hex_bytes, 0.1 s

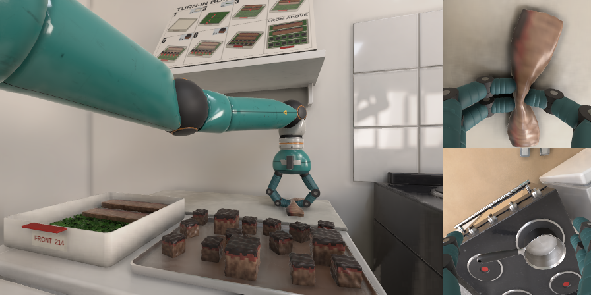R 351 -161 -35, 0 100 0, -69 0 72, 126, tips 0 -75 146, 12 74 147, -12 74 147. L 174 152 544, 1 100 0, 92 -1 -38, 7, tips 0 15 128, 12 -9 129, -12 -9 129. Base. Head 46 0. Camera 1007, 0 0 100, 100 0 0

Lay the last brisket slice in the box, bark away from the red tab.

8008008008008008000008008008008008008008008008007FE7FD78C800800800F10800800800800800800800800800800800800800800
